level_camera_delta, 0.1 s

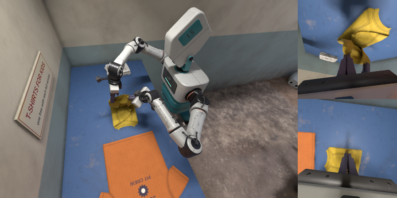R -186 709 580, -17 99 -4, -25 0 97, 3. L -69 708 611, -50 69 52, -52 25 -82, 2. Base. Camera 858, 6 76 65, 100 -8 0

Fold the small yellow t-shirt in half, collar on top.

R504514484499500501497 L505515482502500500498
